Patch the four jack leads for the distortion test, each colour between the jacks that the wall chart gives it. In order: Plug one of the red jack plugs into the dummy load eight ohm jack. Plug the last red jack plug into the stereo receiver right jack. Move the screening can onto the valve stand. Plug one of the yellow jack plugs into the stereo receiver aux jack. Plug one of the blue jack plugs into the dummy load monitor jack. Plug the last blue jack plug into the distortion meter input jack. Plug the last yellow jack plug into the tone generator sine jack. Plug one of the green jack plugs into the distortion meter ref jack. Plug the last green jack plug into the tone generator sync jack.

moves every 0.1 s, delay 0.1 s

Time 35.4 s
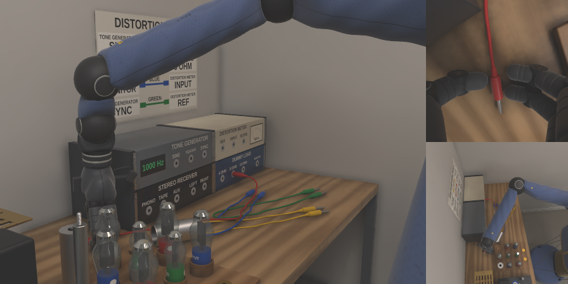C511 R438601478496600508543509410022t500477659i515521659m485521659e535466499

Rt500505499i500497501m500497501
Rm500496501
Rt500505500i500496501
Rt500503500i500496501m500496501
Rt500503500m500496501
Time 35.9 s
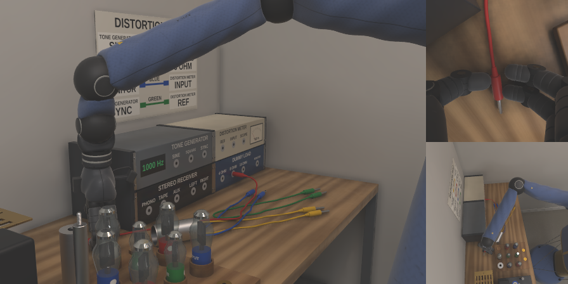C511 R438601478496600508543509410014t500481658i515518659m485518659e535466499

Rt500498500i500496501m500501501
Ri500496501
hold
Ri500496501
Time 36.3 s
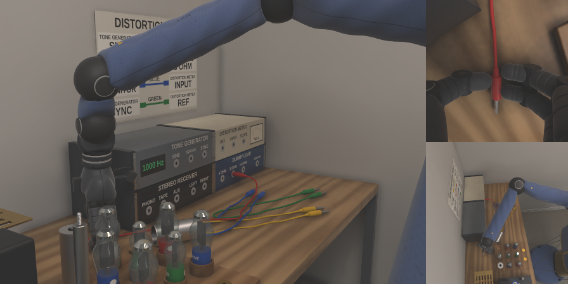C511 R438601478496600508543509410011t500481659i515514659m485516659e535466499

R500501499
Ri500496501
Ri500496501
Rt500507497i500498499m500498500
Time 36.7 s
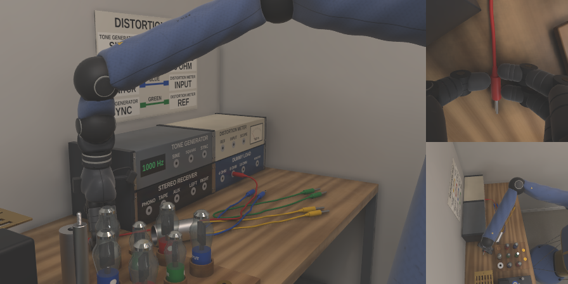C511 R438601478496600508543509410010t500480659i515509659m485516658e535466499

Rt500512494i500495497m500493498
R500500499500500500500t500516491i500491494m500489495
R500494499t500513493
R499488498500501500500t500513494m500490496
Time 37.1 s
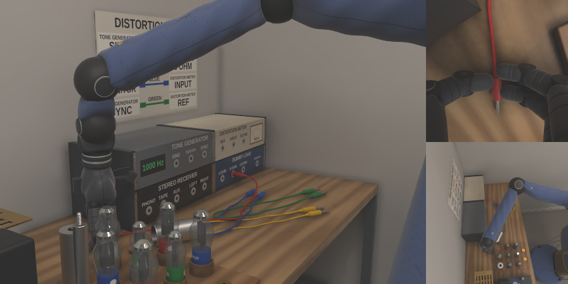C511 R438601478496600508543509410004t500484657i515508659m485515658e535466499

R499481497t500513493i500489495m500490496
R499478496500501499500t500514492i500489494m500489495
R500477496499501499500i500488494
R499476495499501499500
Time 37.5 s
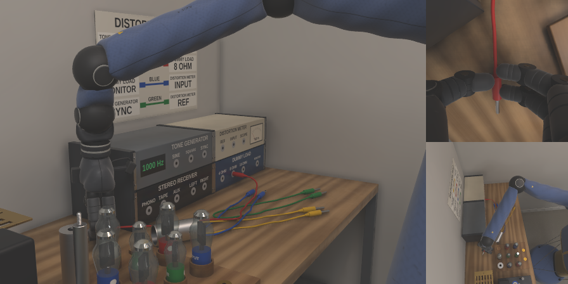C511 R438595478496600508542509410003t500485657i515508659m485514659e536463499

R500472495499502499500e502485496
R502468494499502499500e503482496
R504463493498501499500e506482498
R506458492497501499500e508481499
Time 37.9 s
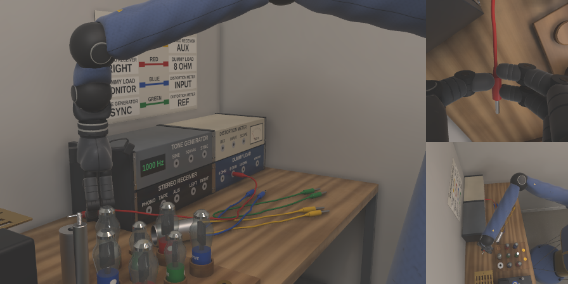C511 R438583476497600506540507408003t500485658i515508659m485514659e538456498

R512459491497503498500e512482502
R519462491497503498500e516482505
R529471491498504498500e522485510
R537481492498505499500e528489515
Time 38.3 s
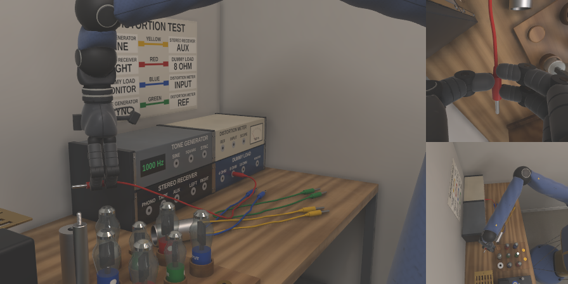C511 R443566473498600502537502407003t500485658i515508659m485514659e544446499

R542489495499505499500e531492517
R544496498499505499500e531484512
R544501503499506499500e533486513
R543503509500508499500e535496518
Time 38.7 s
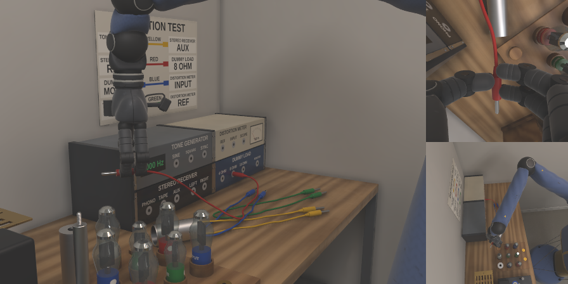C511 R461561471499600500530501405003t500485658i515508660m485514659e558439505

R540506518500509499500e536506521
R536508525500510500500e536509521
R534510529499510500500e535511520
R532511531499511499500e533512518
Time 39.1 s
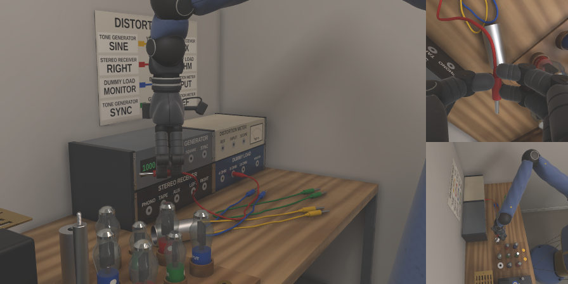C511 R478564478499600501517501401003t500485658i515508660m485514659e574439513

R530513533500512499500e532514517
R528514534501513500500e532515516
R528515536500514500500e532516515
R528517537500515500500e532518514
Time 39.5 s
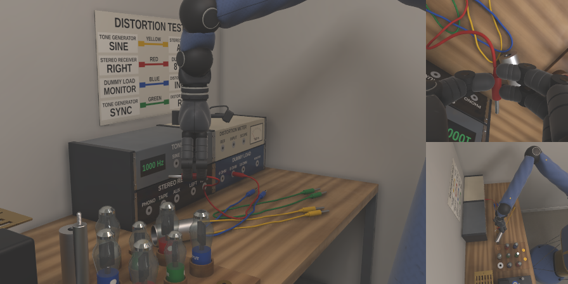C511 R492570493499600500499500400003t500485658i515508660m485514659e589444521

R527517537500515500500e530518513
R526518537500515500500e530518512
R526517538501515500500e528517510
R526518537501515499500e528521510
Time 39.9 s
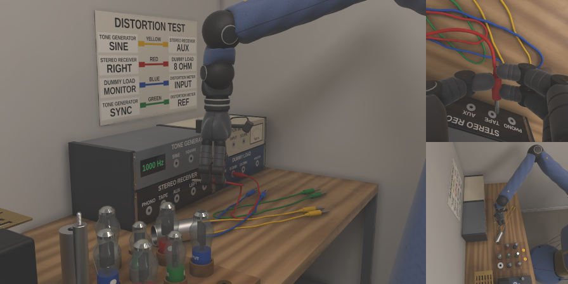C511 R504578510499600499476499403003t500485658i515508660m485514659e604451527

R524517536501514500500e526525510
R521517536501513500500
R514516534500511500500
R506515531500508500500
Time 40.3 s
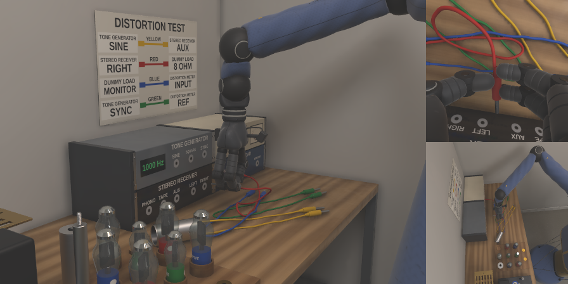C511 R513585525499600500458500409003t500485658i515508660m485514659e615460530

R497513527501504500500
R491512522
R490508516
R493505511
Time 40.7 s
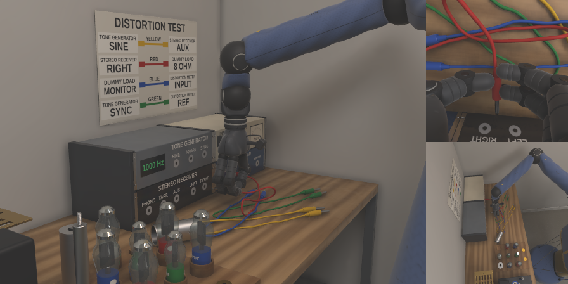C511 R515592538500600499450499414003t500485658i515508660m485514659e614465532

R497502505
hold
hold
hold
